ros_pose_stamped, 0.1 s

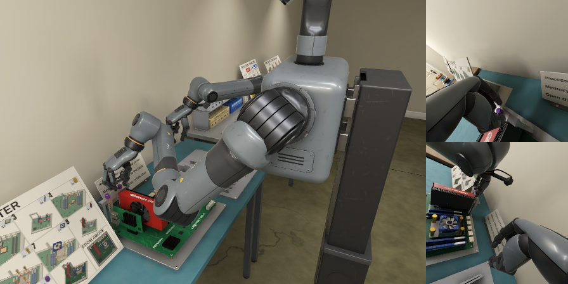R 533 -185 209, 0 0 -100, 74 67 0, 7, tips 16 30 124, 25 63 125, 6 44 74, -13 40 67. L 592 106 155, 0 0 -100, -54 -84 0, 19, tips 17 -29 124, 25 -65 125, 6 -65 124, -13 -40 66. Base. Camera -33 741 702, 37 -83 -43, -91 -41 0
right_pose: {position: {x: 0.5329, y: -0.1848, z: 0.2091}, orientation: {x: 0.407, y: 0.913, z: 0.001, w: 0.000}}
right_gripper: {position: 0.0073}
right_thumb: {thumb_x: 0.0164, thumb_y: 0.0296, thumb_z: 0.1236}
right_index: {index_x: 0.0249, index_y: 0.0629, index_z: 0.1250}
right_middle: {middle_x: 0.0056, middle_y: 0.0440, middle_z: 0.0745}
right_ring: {ring_x: -0.0131, ring_y: 0.0404, ring_z: 0.0666}
left_pose: {position: {x: 0.5920, y: 0.1056, z: 0.1550}, orientation: {x: -0.959, y: 0.283, z: 0.000, w: 0.002}}
left_gripper: {position: 0.0191}
left_thumb: {thumb_x: 0.0168, thumb_y: -0.0291, thumb_z: 0.1236}
left_index: {index_x: 0.0251, index_y: -0.0648, index_z: 0.1249}
left_middle: {middle_x: 0.0056, middle_y: -0.0646, middle_z: 0.1241}
left_ring: {ring_x: -0.0131, ring_y: -0.0399, ring_z: 0.0663}
base: {forward: 0.0000, left: 0.0000, turn_left: 0.000}

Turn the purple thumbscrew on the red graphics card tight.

right_pose: {position: {x: 0.5331, y: -0.1852, z: 0.2090}, orientation: {x: 0.407, y: 0.913, z: 0.001, w: 0.000}}
right_gripper: {position: 0.0075}
right_thumb: {thumb_x: 0.0165, thumb_y: 0.0294, thumb_z: 0.1236}
right_index: {index_x: 0.0246, index_y: 0.0621, index_z: 0.1249}
right_middle: {middle_x: 0.0056, middle_y: 0.0440, middle_z: 0.0746}
right_ring: {ring_x: -0.0132, ring_y: 0.0406, ring_z: 0.0661}
left_pose: {position: {x: 0.5922, y: 0.1052, z: 0.1546}, orientation: {x: -0.959, y: 0.284, z: 0.001, w: 0.003}}
left_gripper: {position: 0.0175}
left_thumb: {thumb_x: 0.0167, thumb_y: -0.0312, thumb_z: 0.1236}
left_index: {index_x: 0.0251, index_y: -0.0623, index_z: 0.1249}
left_middle: {middle_x: 0.0056, middle_y: -0.0631, middle_z: 0.1246}
left_ring: {ring_x: -0.0133, ring_y: -0.0399, ring_z: 0.0655}
